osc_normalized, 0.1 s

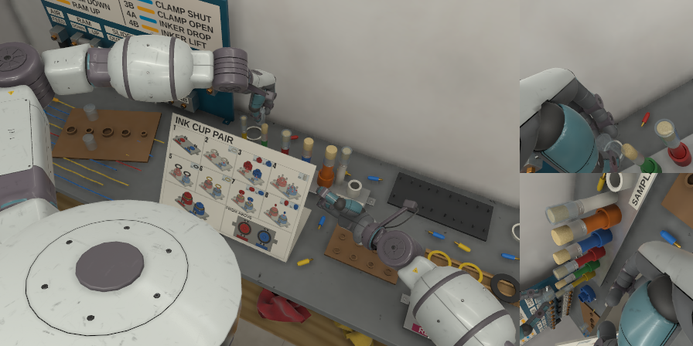R 630 4 190, -2 97 26, 45 24 -86, 11, tips 24 36 133, 26 80 136, 9 55 93. L 755 252 223, 0 0 -100, -99 -14 0, 16, tips 21 -40 153, 34 -75 155, 9 -76 154. Base. Camera 40 -209 1059, 51 33 -80, 55 -84 1

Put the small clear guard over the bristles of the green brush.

[0.000, 0.000, 0.000, 0.000, 0.000, 0.000, 0.81, 0.000, 0.000, 0.000, 0.000, 0.000, 0.000, 0.000, 0.000, 0.000, 0.013, -0.015, -0.013, -0.008, -0.012, 0.000, 0.98, 0.000, 0.000, 0.000, 0.000, 0.000, 0.000, 0.000, 0.000, 0.000, 0.000, 0.000, 0.000]
